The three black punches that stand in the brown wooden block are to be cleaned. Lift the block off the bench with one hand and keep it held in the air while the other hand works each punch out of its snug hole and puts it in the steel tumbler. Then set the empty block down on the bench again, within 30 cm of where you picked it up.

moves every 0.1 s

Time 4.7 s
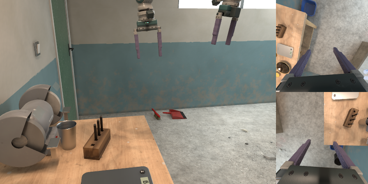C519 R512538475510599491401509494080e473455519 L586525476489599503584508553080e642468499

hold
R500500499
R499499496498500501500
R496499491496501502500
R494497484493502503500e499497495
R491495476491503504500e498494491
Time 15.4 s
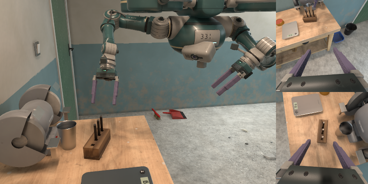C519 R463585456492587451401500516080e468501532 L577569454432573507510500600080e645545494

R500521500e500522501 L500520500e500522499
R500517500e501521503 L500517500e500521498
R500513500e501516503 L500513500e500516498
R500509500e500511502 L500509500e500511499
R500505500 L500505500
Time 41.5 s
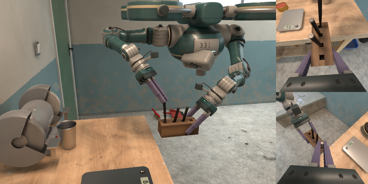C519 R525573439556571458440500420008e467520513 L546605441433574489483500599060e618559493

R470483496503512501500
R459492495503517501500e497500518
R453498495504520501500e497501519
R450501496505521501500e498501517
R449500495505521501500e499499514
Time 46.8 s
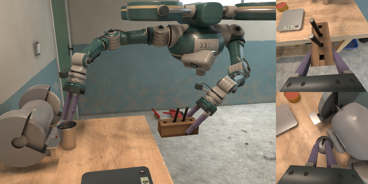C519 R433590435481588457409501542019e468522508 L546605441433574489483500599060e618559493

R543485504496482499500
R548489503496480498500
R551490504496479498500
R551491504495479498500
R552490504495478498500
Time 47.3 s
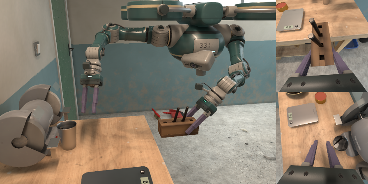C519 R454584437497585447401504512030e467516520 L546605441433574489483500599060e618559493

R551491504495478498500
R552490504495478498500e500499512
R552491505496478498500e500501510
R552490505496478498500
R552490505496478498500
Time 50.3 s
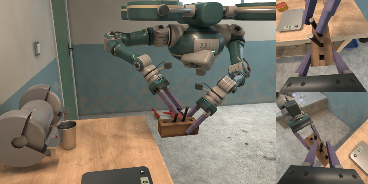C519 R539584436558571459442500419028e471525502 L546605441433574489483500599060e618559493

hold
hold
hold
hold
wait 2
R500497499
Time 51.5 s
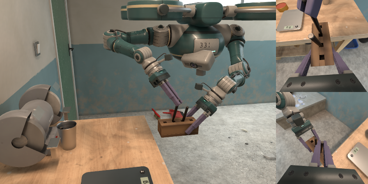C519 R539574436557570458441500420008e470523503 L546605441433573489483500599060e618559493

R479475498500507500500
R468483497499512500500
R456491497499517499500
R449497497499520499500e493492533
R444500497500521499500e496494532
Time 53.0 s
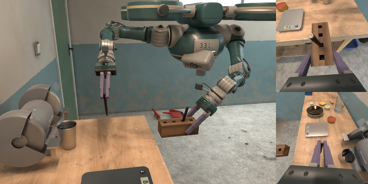C519 R466569434500567426400503502008e467515532 L546605441433574489483500599060e618559493

R442502499499521500500e499503496
R443503499499522500500
R444504500499522500500
R445505500499521499500
R449504501499519499500
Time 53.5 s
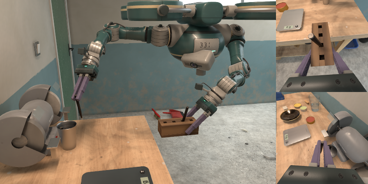C519 R442570434478566428406505533008e467516529 L546605441433574489483500599060e618558493

R460504500500515500500
R473502500500511500500
R486501500
hold
hold
R500500499
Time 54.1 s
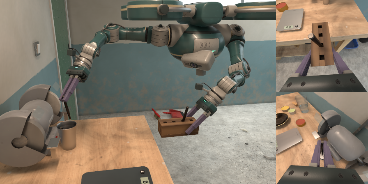C519 R430571434467566432412505548008e467517525 L546605441433574489483500599060e618558493

hold
hold
R500506500
R500515500
R500529499
R500539499
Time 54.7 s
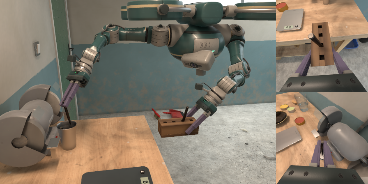C519 R430579434467566432412505548008e467518523 L546605441433574489483500599060e618558493

R501546500
R501545500
R501538500
R501530499
R500520500
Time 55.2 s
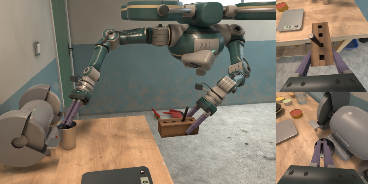C519 R430597433468566432412505547008e467523515 L546605441433574489483500599060e618558493

R500512500
hold
R500502500
hold
hold
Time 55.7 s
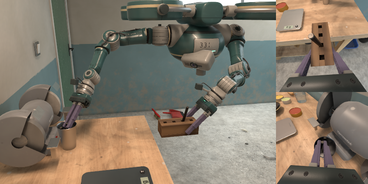C519 R430599434467566432412505548008e467525513 L546605441433574489483500599060e618558493

hold
R500500500500500501511
hold
hold
hold
hold
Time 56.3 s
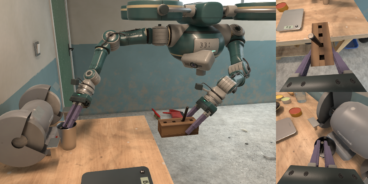C519 R430599434467566432412505548016e467525513 L546605441433574489483500599060e618558493

hold
R500497500
R501492502
R504485504500499500500
R510477505500497500500
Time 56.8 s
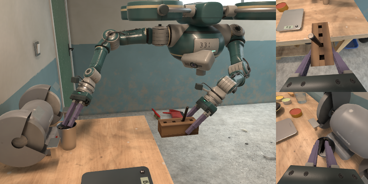C519 R431597434467566432412505548019e467524516 L546605441433574489483500599060e618558493

R511478504500496500500
R507486502e500496512
Re501503506
hold
R500500499500500500511e501506504
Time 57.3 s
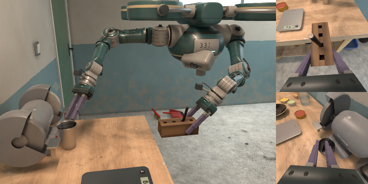C519 R434591436469566431411505544019e467522521 L546605441433574489483500599060e618559493

R510496501500496500500e500503509
R527490502500490500500e500499517
R542487504500484501500
R550488504501480501500
R553490504501479501500
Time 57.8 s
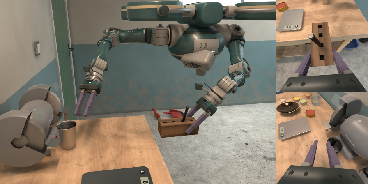C519 R447587437481566427404504529030e467521528 L546605441433574489483500599060e618558493

R555490504501478501500
R555490504500478501500
R556490504501478500500
R556491505501478500500
R556491505501478500500
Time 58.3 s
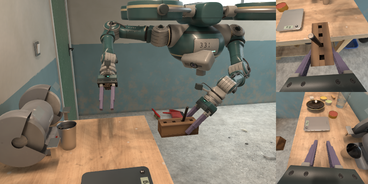C519 R472582439506567426400502494030e467513531 L546605441433574489483500599060e618559493

R556491506501478501500
R556491506501478501500
R557491506501478501500
R556491506501478500500
R555490506501479500500
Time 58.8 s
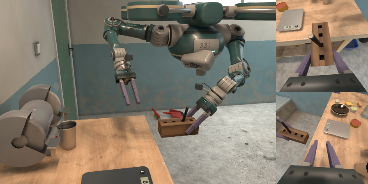C519 R495578441527568432407500463030e468509528 L546605441433574489483500599060e618559493

R555491507501478500500
R555492507500478501500
R555494507500478501500
R553496507501479501500
R550499508501480500500
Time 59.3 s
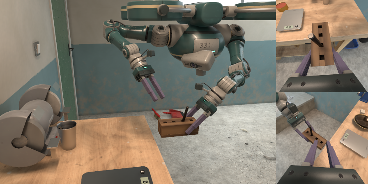C519 R523574445549570448428499431030e467513521 L546605441433574489483500599060e618559493

R541499506501484500500
R530500505500488500500
R517499502500493500500
R507500501
hold
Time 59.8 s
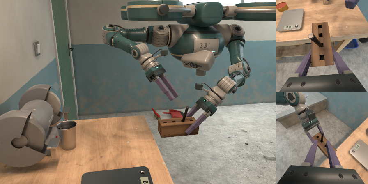C519 R536574447558571459442500419030e467518513 L546605441433574489483500599060e618559493

hold
R503502497
R507504494
R514509489
R518512485
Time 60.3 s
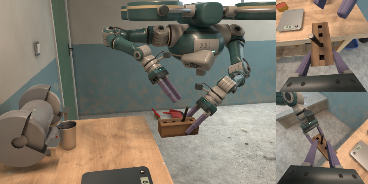C519 R540576444558571459442500419030e468520510 L546605441433574489483500599060e618559493

R520515484501500501500
R518516485
R515515488
R512513491500501500470
R508509494
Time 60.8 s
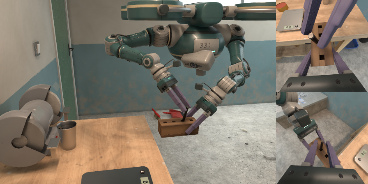C519 R547583438557571459441500419030e472529499 L546605441433574489483500599060e618559493

R505506496
R502503498
hold
hold
hold
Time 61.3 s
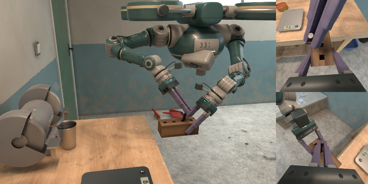C519 R548584438557571459441500419009e473530497 L546605441433574489483500599060e618559493

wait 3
R500497500
R500492500
R500484500
R499477500
R496471499499501500500
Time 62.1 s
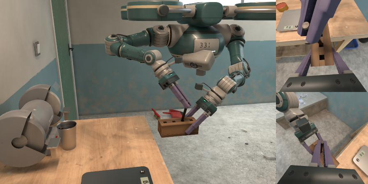C519 R548578438557571459441500419008e473528498 L546605441433573489483500599060e618559493

R491469499499503500500
R477475498499507500500
R464482498499512500500
R451491497498517500500
R444497497498520501500
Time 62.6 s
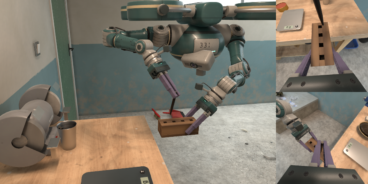C519 R536569437550570450430499428008e469521508 L546605441433573489483500599060e618559493

R439500497498521501500
R437500497498521500500
R437500497498521500500e499486533
R437500497498522501500e501489528
R437499498498522501500
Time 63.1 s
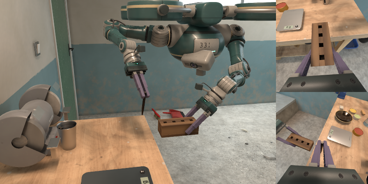C519 R504569436527568432408496460008e467512524 L546605441433573489483500599060e618559493

R436500499498522501500
R436499499498522500500
R436499498498522500500
R436499499498521501500
R436500499498522501500
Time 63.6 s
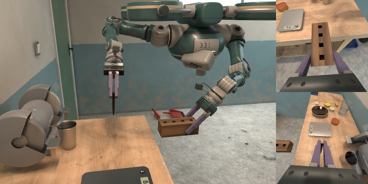C519 R477568435504566425401495491008e468509532 L546605441433574489483500599060e618559493

R436501500498522501500
R436502500498522501500
R436503500498522501500
R437504500498522500500
R439504501498521500500
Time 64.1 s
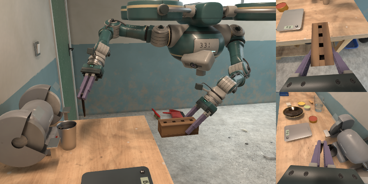C519 R444570436475564427405496529008e468512531 L546605441433574489483500599060e618559493

R444504501498519501500
R456502501499515501500
R470501500499511501500
R485500499
R494501499
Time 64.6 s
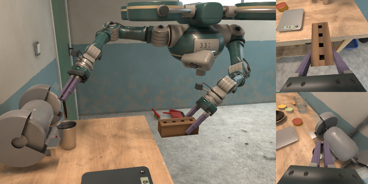C519 R428571436461562432412496547008e467515527 L546605441433574489483500599060e618559493

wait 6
R500499499
hold
hold
hold
R500507500
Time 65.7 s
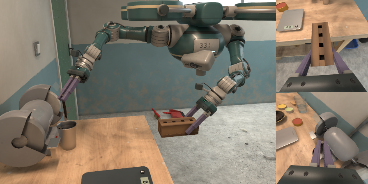C519 R428571436461562432412495547008e467515526 L546605441433574489483500599060e618559493

R500515500
R500529500500501500500
R500538501
R500546501
R500544501
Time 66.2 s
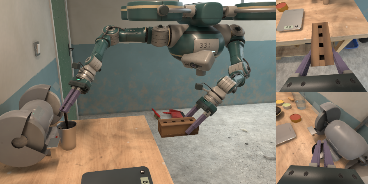C519 R428583436460562432412495548008e466520522 L546605441433574489483500599060e618559493

R500534500501500499500
R500524501
R499517501
R500513501
R501509500
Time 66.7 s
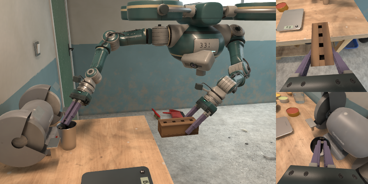C519 R428597436461563433412496548008e467526518 L546605441433574489483500599060e618559493

R500506501
hold
hold
hold
hold
R500500499500500500511
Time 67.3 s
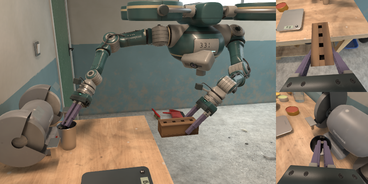C519 R428599437461563433412496548008e467528518 L546605441433574489483500599060e618559493

hold
hold
hold
hold
R501497501
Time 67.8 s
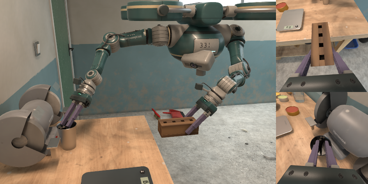C519 R428599436461563433412496548019e467528518 L546605441433574489483500599060e618559493

R502491502 L500499500500501501500
R505483503500499500500 L499500500
R508476503500496500500
R507479503500496501500
R504488501e500500510 L500499500
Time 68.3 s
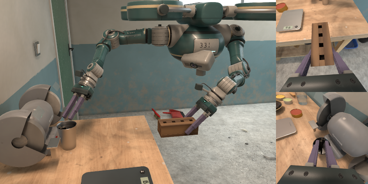C519 R430591438463563432411495545019e467524524 L545605441433573489484500599060e618558493

R501496499e501507507
Re501509505
R502498499500498500540
R511494499501492500540e500498506
R521489499502486501540e499488507
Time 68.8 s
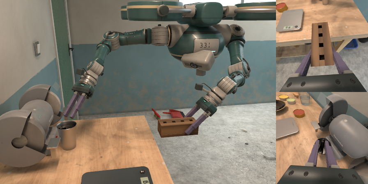C519 R433589438467563430408495539022e467526526 L546605441433573489484500599060e618559493

R528486498502481501540e499480505 Le500500499
R529489497502479501540e499475499 Le501500499
R527490496502481501540e500479497 Le501500499
R524491496502483501536
R524491497502483501500
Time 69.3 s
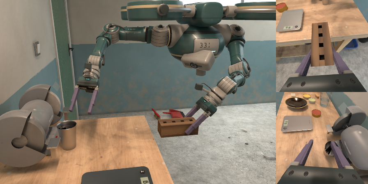C519 R445584437487566426401492510067e467517527 L546605441433573489484500599060e618558493

R527490498502481501500
R531488497502478501500
R532488498502477501500
R532488498502477500500
R531489499502478501500
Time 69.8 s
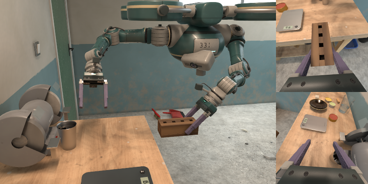C519 R458579436510568427403491479080e467521530 L546605441433573489484500599060e618558493

R531490498502478501500
R531492499502478501500
R531495499503478501500
R532497500503478501500
R532499500502478501500
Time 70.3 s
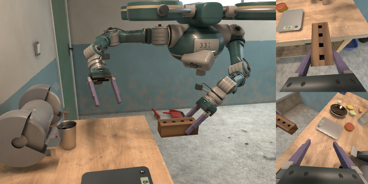C519 R474576435535571439419491442080e467522525 L546605441433573489484500599060e618558493

R533500500502478501500
R532501500502478501500
R532501500503478501500
R531501500503479501500
R531500501503479501500
